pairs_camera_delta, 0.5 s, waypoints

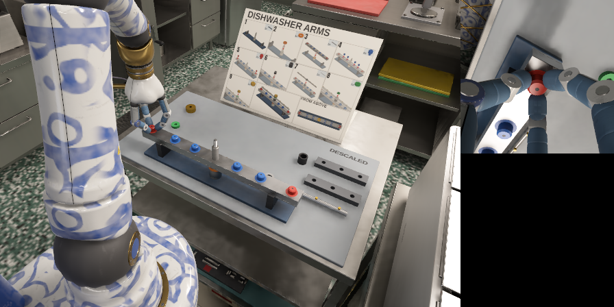R -206 -73 808, -2 73 68, 52 -58 63, 14, tips 0 -15 147, 13 7 147, -13 8 146. Base. Camera 598, 3 -73 -68

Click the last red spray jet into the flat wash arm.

position x=+36 y=-19 z=-23 rotation rx=+0.2 ry=-2.1 rz=-2.0 grip=+16 thumb thumb_x=+0 thumb_y=-10 thumb_z=+0 index index_x=+9 index_y=+5 index_z=+0 middle middle_x=-8 middle_y=+5 middle_z=+0 | base forward=+0 left=+0 turn_left=+0.0
